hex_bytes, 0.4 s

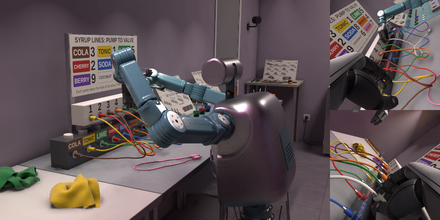R -156 326 1907, -29 90 -33, -37 -42 -83, 9, tips 18 34 124, 25 59 126, 6 58 126. L -140 232 1410, 0 98 19, 16 19 -97, 25, tips 15 -27 124, 24 -67 126, 6 -67 125. Base. Camera 520, 0 18 98, 100 0 0

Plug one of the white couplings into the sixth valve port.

7CE7D68058067F87FCFFF80D7FA800800800800800800800800800800800800800BDC800800800800800800800800800800800800
